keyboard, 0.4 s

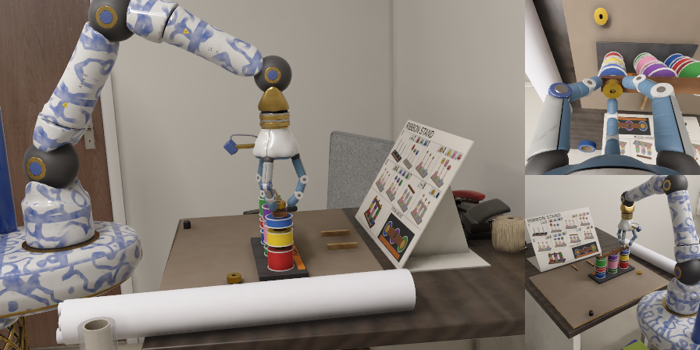R 16 285 1143, -1 100 -1, 40 1 92, 35, tips 0 -26 147, 22 12 146, -23 13 146. Base. Camera 449, -1 20 98, 100 5 0

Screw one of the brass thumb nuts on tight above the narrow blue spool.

> q46 x9 thumb 0 5 0 index -3 -1 0 middle 4 -2 0
